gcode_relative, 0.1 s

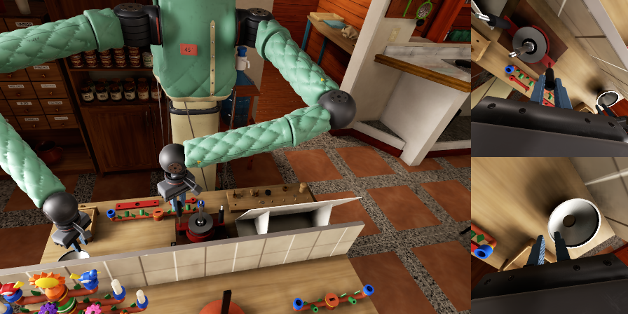R 635 -473 86, 0 0 -100, 86 -50 0, 20. L 632 -131 241, 0 0 -100, 50 -87 0, 18. Base. Camera 1236 -127 975, -73 21 -65, 21 97 9

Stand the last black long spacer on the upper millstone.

T2 G91 G1 X-0.5 Y0.0 Z-13.8 A0.0 B0.0 C0.0 S9.2
